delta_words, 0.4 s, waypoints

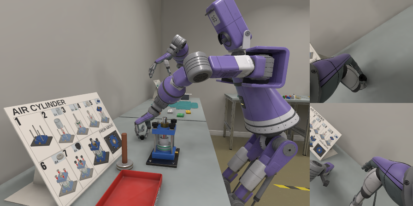R 35 11 1105, 0 100 0, -100 0 2, 96, tips 15 -12 123, 21 106 124, 4 106 125, -13 107 122. L -65 330 947, 0 100 0, 100 0 -2, 8, tips 15 -31 124, 16 -65 125, 7 -43 66, -10 -41 58. Base. Camera 350, 0 16 99, 100 0 0

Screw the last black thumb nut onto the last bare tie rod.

L right 9 up 39 near 20 ccw 18 close 8t501490497i501510497m500499497r500499499 B500500500
